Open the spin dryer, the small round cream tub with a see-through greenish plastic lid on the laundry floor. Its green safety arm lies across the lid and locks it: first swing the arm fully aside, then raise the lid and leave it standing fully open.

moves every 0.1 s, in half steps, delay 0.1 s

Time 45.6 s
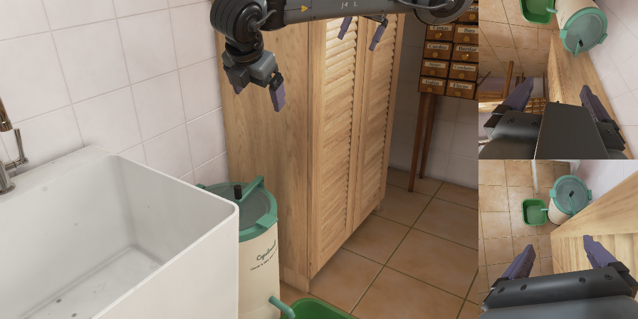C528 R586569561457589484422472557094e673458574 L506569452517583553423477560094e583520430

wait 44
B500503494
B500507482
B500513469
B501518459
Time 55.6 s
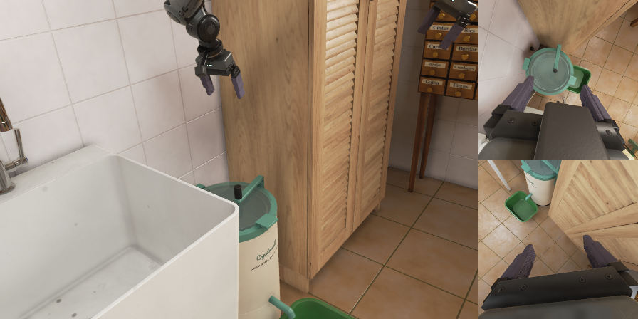C528 R641569554456589515475472593094e717458509 L484591529518594530586500449094e490499442

hold
hold
hold
hold
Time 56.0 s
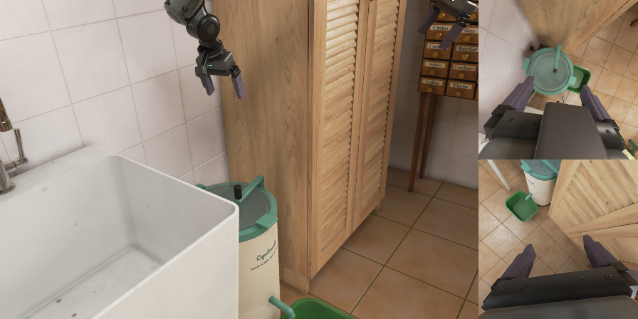C528 R641569554456589515475472593094e717458509 L484591529518594530586500449094e490499441

hold
hold
hold
hold
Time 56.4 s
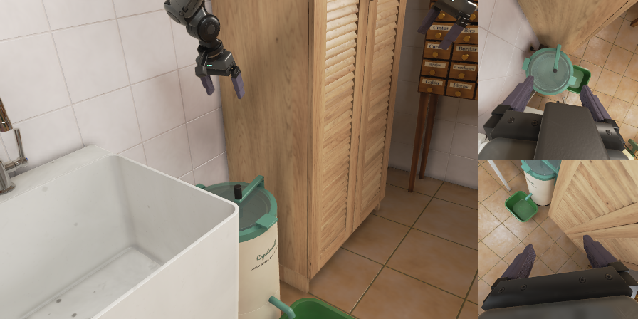C528 R641569554456589515475472593094e717458509 L484591529518594530586500449094e490499441

hold
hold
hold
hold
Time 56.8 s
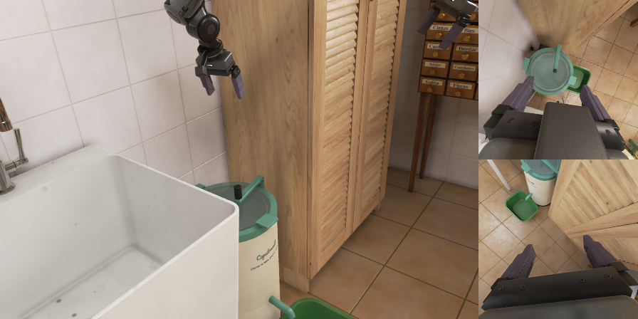C528 R641569554456589515475472593094e717458509 L484591529518594530586500449094e490499441

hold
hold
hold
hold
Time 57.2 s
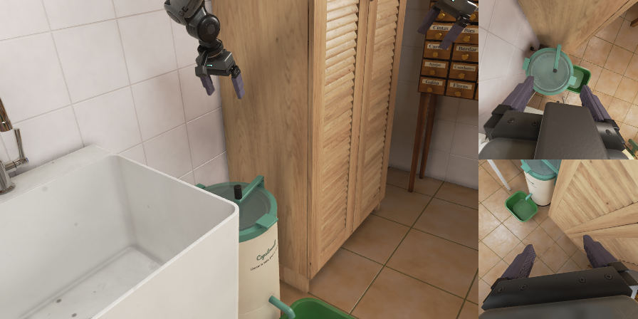C528 R641569554456589515475472593094e717458509 L484591529518594530586500449094e490499441

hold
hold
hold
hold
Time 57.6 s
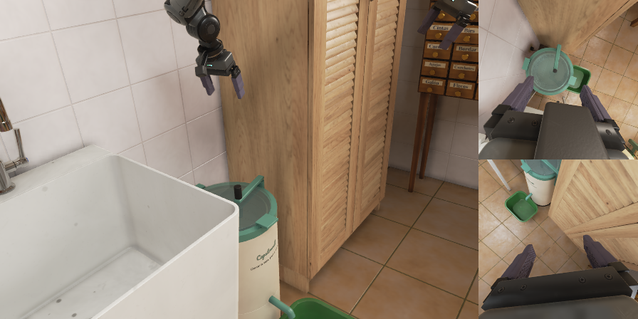C528 R641569554456589515475472593094e717458509 L484591529518594530586500449094e490499441

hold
R500504500 L500504500
R500512500e500512500 L500512500e499512504
R500522500e500522500 L500522500e500522503
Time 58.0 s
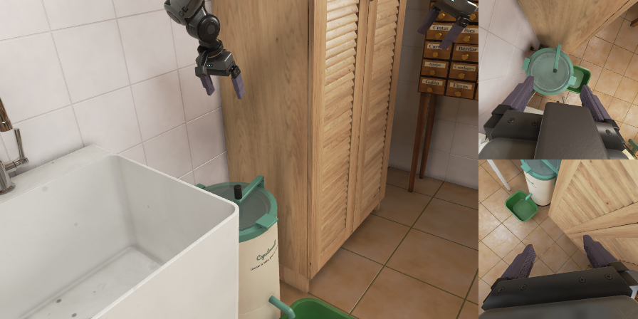C528 R641570554456589515475472593094e717458509 L484591529518594530586500449094e490499442

R501530498e501530498 L500528500e499530502
R500536500e500536500 L500536500e500534503
R500544500e497540500 L500544500e502538504
R498544499e497540500 L500544500e504538505
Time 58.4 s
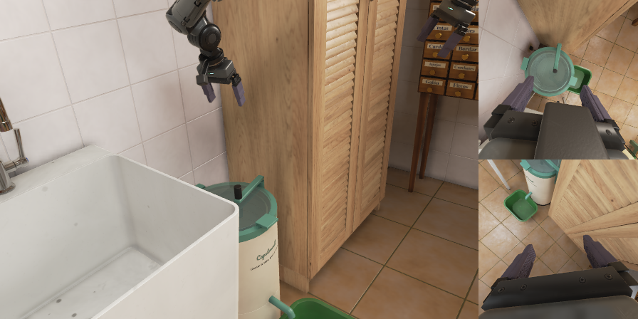C528 R641576554456589515475472593094e716465509 L484598529518594530586500449094e490505442

R498540499e500538500 L500538500e502536504
R500532500e500532500 L500532500e499534502
R502532501e500532500 L500534500e499536502
R502534501e500534500 L500534500e499536502
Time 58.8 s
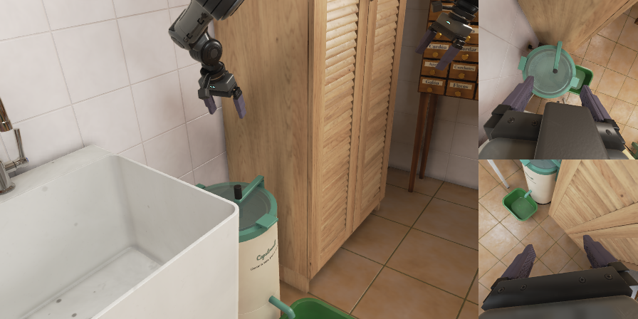C528 R641585554456589515475472593094e716473509 L484607529518594530586500449094e491513442

R500534500e500536500 L500534500e499536502
R498534499e500536500 L500532500e499536502
R500534500e500536500 L500534500e499536502
R500536500e500536500 L500536500e499536502
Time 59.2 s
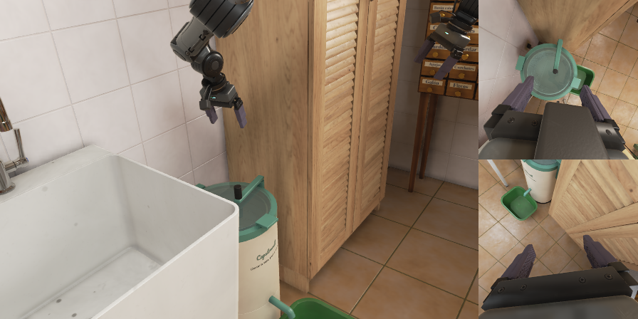C528 R641593554456589515475472593094e716481509 L484615529518594530586500449094e491521442

R500536500e500536500 L500536500e499536502
R500536500e500536500 L500536500e499536502
R500536500e500536500 L500536500e500538503
R500536500e500536500 L500536500e500538503
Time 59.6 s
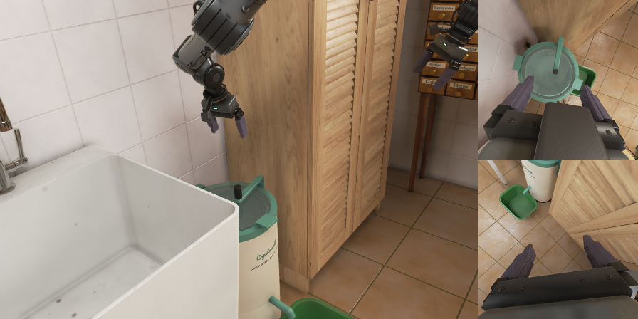C528 R641601554456589515475472593094e716489509 L484623529518594530586500449094e490529443

R500536500e500536500 L500538500e500538503
R500536500e500536500 L500536500e499538502
R500536500e500538500 L500536500e499538502
R500536500e500538500 L500536500e499538502
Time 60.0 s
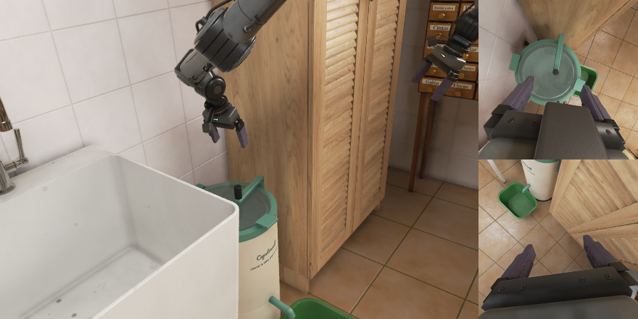C528 R641609554456589515475472593094e716497509 L484631529518594530586500449094e491537443

R500536500e500536500 L500536500e499538502
R500538500e500538500 L500538500e499538502
R500540500e500540500 L500538500e500538503
R500538500e500536500 L500536500e500536500
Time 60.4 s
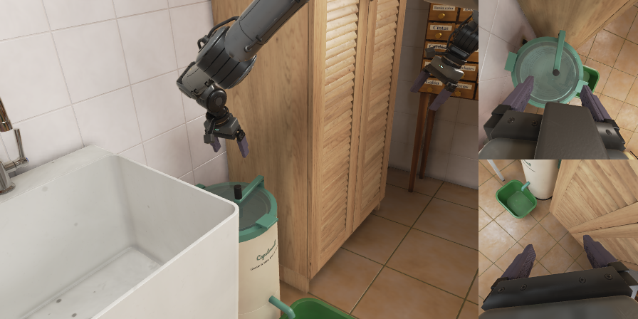C528 R641618554456589515475472593094e716506509 L484640529518594530586500449094e491546443

R500536500e500534500 L500536500e500538500
R500534500e502536501 L500536500e500538500
R500536500e500538500 L501536498e499538502
R500538500e500538500 L500536500e499536502
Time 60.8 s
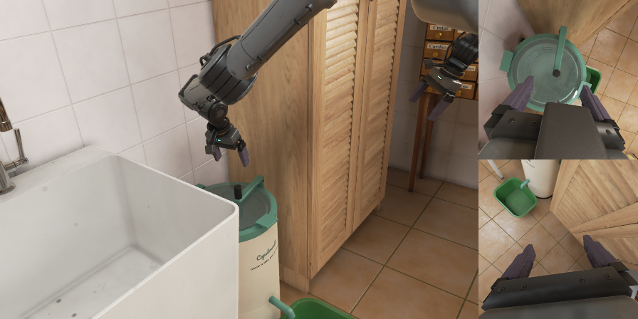C528 R641626554456589515475472593094e716514509 L484648529518594530586500449094e491554443

R500538500e500536500 L500536500e499538502
R500536500e500536500 L498536499e500538500
R500534500e503534500 L500534500e500536500
R501528498e503532500 L500530500e497534500
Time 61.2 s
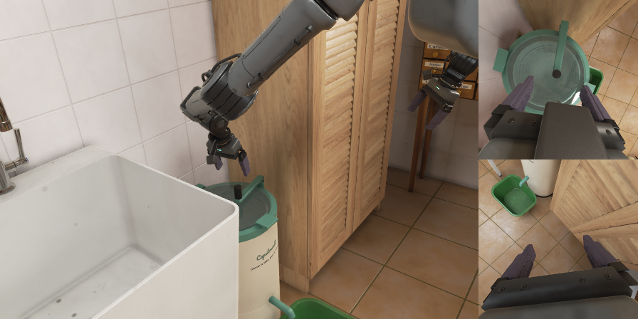C528 R641634554456589515475472593094e716522509 L484656529518594530586500449094e491562442

R500520500e506526499 L500522500e495532496
R500512500e503516500 L500512500e497520498
hold
hold
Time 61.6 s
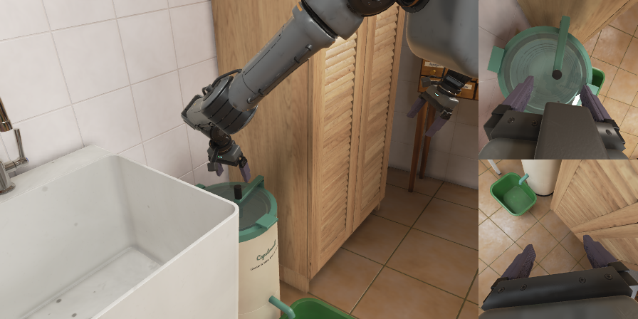C528 R641639553456589514475473593094e717528509 L484661529518594530586500449094e490569442

L500502500
R500502500
hold
hold
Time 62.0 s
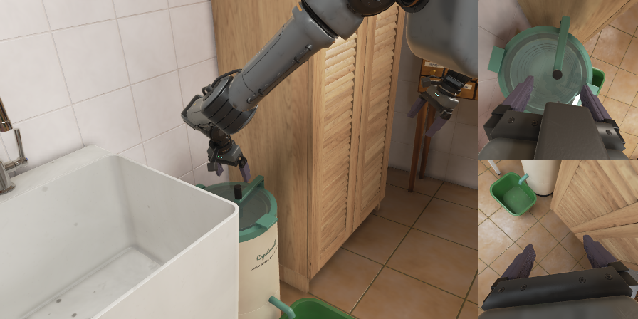C528 R641639554456589515475472593094e717528509 L484661529518594530586500449094e490569442

hold
L504520505500502500470
L506540509
L508550516
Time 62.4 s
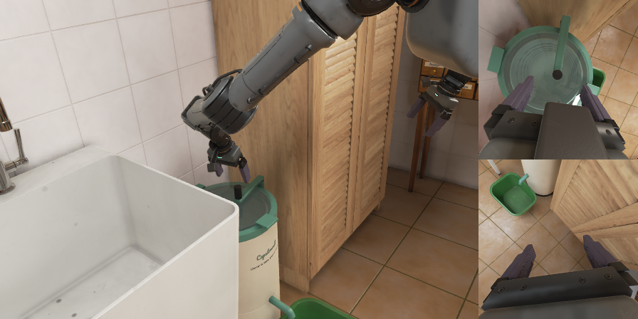C528 R641639554456589515475472593094e717528509 L484663529518594530586500448094e491569443

L510556517499500502500
L508556519
L508556519500500500460
L506546515500500500460
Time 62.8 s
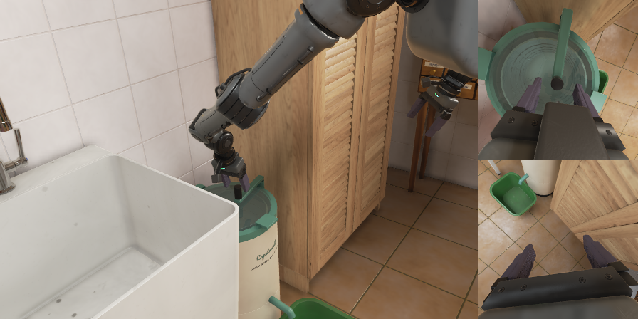C528 R641639554456589515475472593094e717528509 L486675533518594529585500448064e498571454

L504532511499498502460
L502518504499498502465
Le511498516
hold
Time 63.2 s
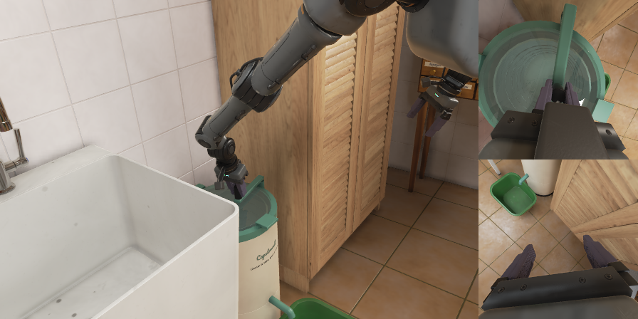C528 R641639553456589515475472593094e717528509 L487681535518594529585500448026e506567468

hold
hold
L505512496499492502500
L516510492499486502500
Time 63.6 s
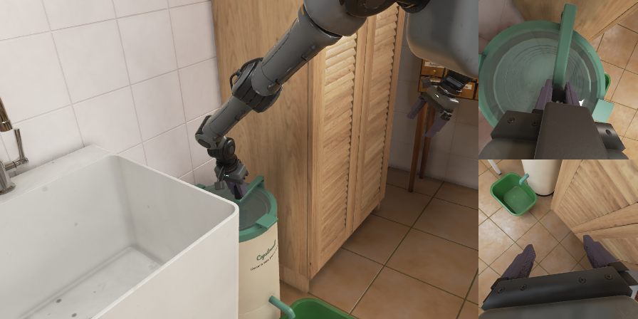C528 R641640553456589514475473593094e717528509 L487681535518594529585500448025e506568468

L531512486500476500500
L540512483500468500500
L548512483500462500500
L552510484500460500500
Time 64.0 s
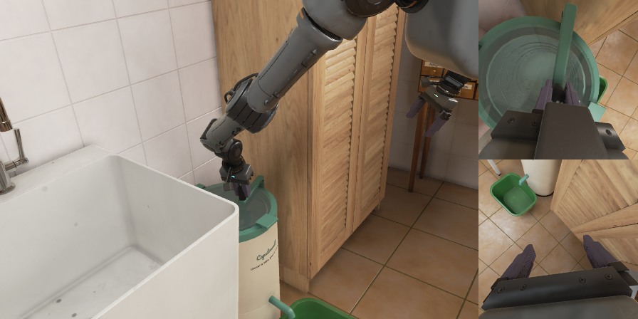C528 R640639554456589514475472593094e717528509 L492681533513594531592500460025e502575451

L554510488501460498500e517528448
L553510492501462498500
L552510497501464498500
L554510501501464498500
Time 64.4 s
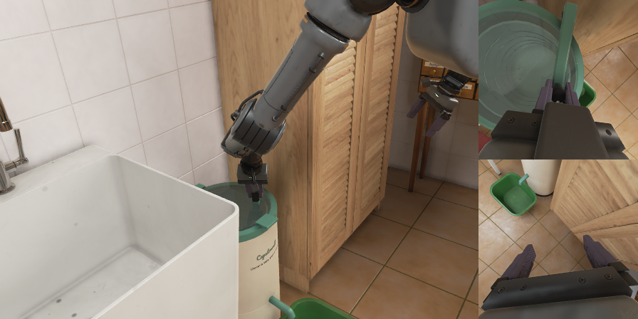C528 R640639554456589515475472593094e717528509 L502681530503594533599500489025e505582439

L555510504501462498500
L555510506501464498500
L553510510501464498500
L552510514501464498500
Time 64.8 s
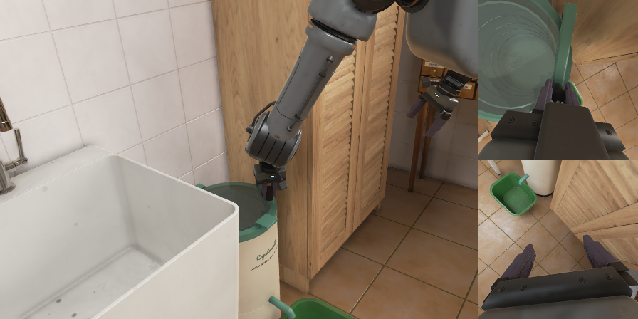C528 R640639554456589515475472593094e717528509 L513681531493594533598500519025e513587434

L550510517501466498500
L548510519501466498500
L546510522501466498500
L544510525501466498500
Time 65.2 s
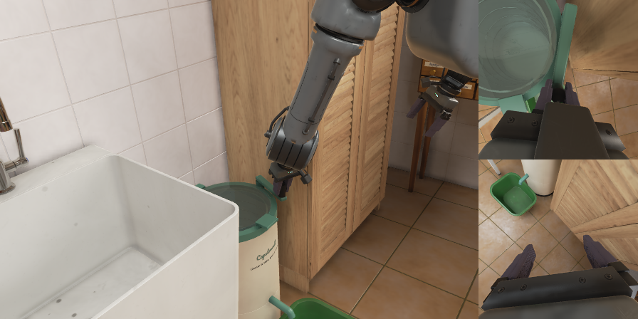C528 R640639554456589515475472593094e717528509 L523681534484594530588501547025e523590437

L539510524501470498500
L535510524501474498500
L527510520500478497500
L522510517500484497500
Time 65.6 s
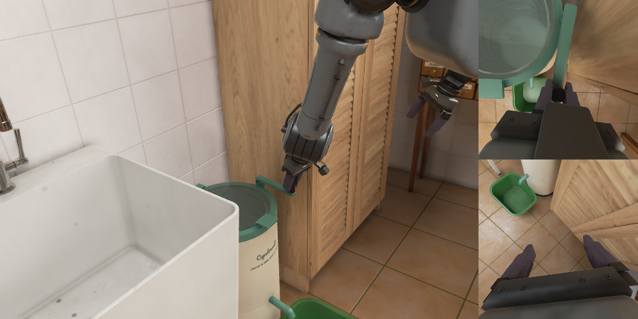C528 R640639554456589515475472593094e717528509 L531681540476594525573501569025e532591445

L516510512500488497500
L512510507500494497500
L511510506501496498500
hold
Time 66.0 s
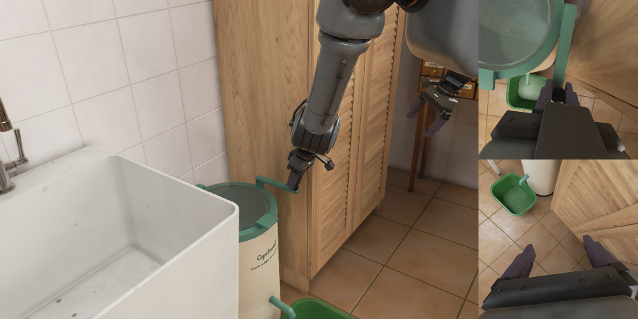C528 R640640553456589514475472593094e717528509 L534681543474594522565501576026e536590451

hold
L509510504501496498539
hold
hold
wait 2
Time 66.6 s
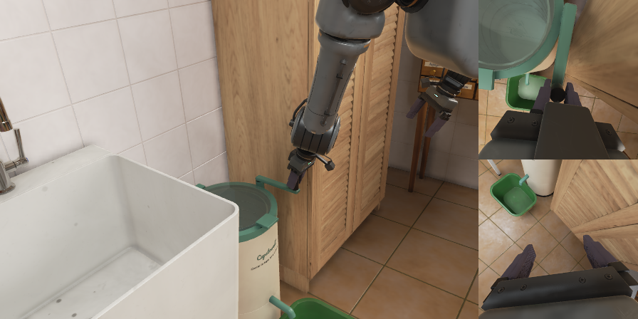C528 R640640553456589515475472593094e717528509 L535682543474594522565500576037e537590451

hold
hold
hold
L503496500
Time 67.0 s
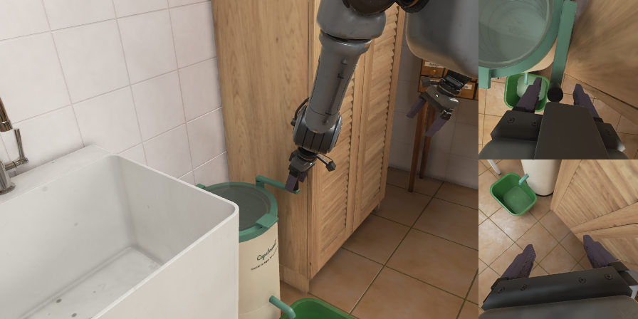C528 R640639554456589515475472593094e717528509 L535682543474594522564500577064e537590452

L506478492
L511458486499502502500
L510452480494512508500
L508454479492524514500
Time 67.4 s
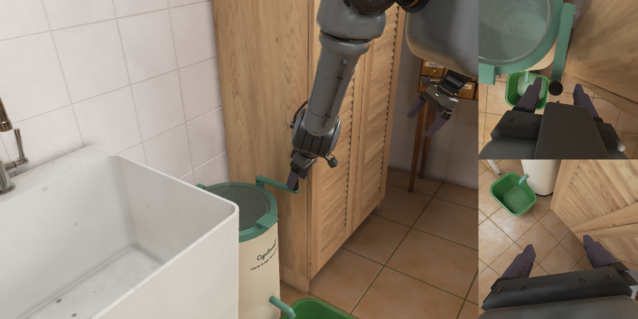C528 R641639554456589515475472593094e717528509 L536677542474594522564500576064e535591448

L502462474491528518500
L498468466490530520500
L494478458490530520500
L492488454490528520472
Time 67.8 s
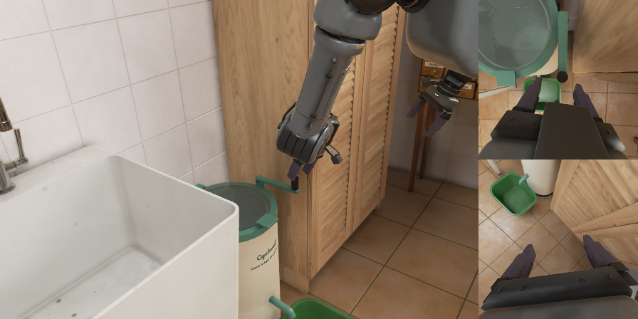C528 R641639554456589515475472593094e717528509 L537668536466591522578514561064e526590443

L488496453490528520500
L484502455490530520500
L481508456490530520500
L482510457490528520500
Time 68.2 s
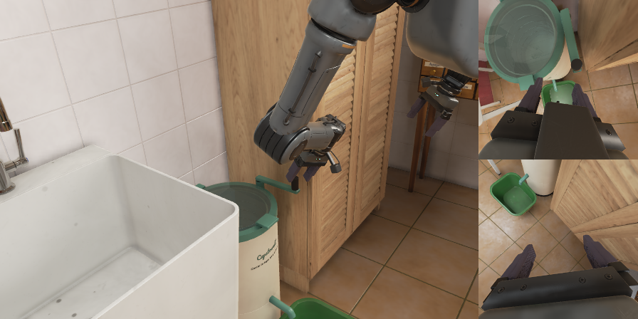C528 R641639554456589515475472593094e717528509 L534666526457587524586531541053e515587440

L483512460490528520500e456474512
L482516461490530520500
L479518462490530520500
L480520460490528520500
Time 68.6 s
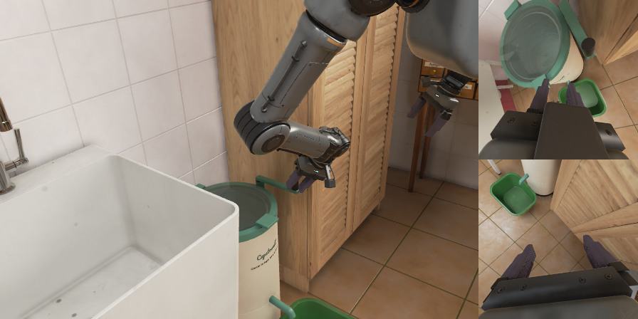C528 R641639554456589515475472593094e717528509 L530669517449581529586547518036e505581442

L482520461490528520500
L479522464490530520500
L478524466490530520500
L477524468490528520500
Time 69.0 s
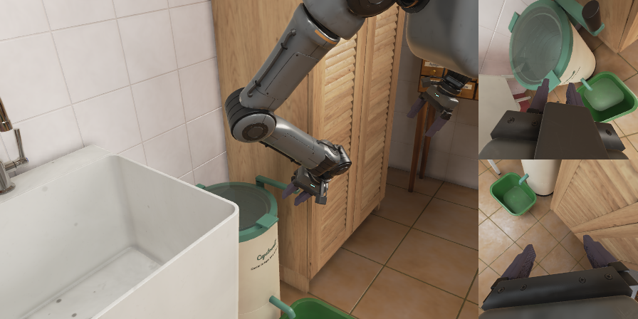C528 R641639554456589515475472593094e717528509 L526673508444575535579561495036e500576447

L478526469490528520500
L477528470490530520500
L475530476490530520500
L474530485491528518500
